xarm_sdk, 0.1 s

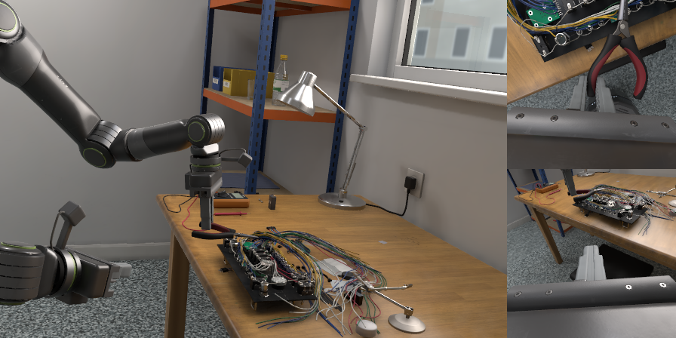R 582 95 127, 7 95 -29, 100 -7 0, 0. L 544 432 113, 10 2 -99, 29 -96 1, 13. Camera 1090 -544 488, -41 89 -21, 90 43 10
right.set_servo_cartesian([582.0, 94.5, 126.8, 179.8, -72.9, 86.1])
right.set_gripper_position(0)
left.set_servo_cartesian([543.8, 431.5, 112.6, 179.7, -5.9, 17.0])
left.set_gripper_position(97)

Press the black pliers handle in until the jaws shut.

right.set_servo_cartesian([582.0, 94.7, 126.5, 179.9, -73.0, 86.1])
left.set_servo_cartesian([519.3, 476.1, 111.9, 179.9, -6.0, 25.3])
left.set_gripper_position(1)
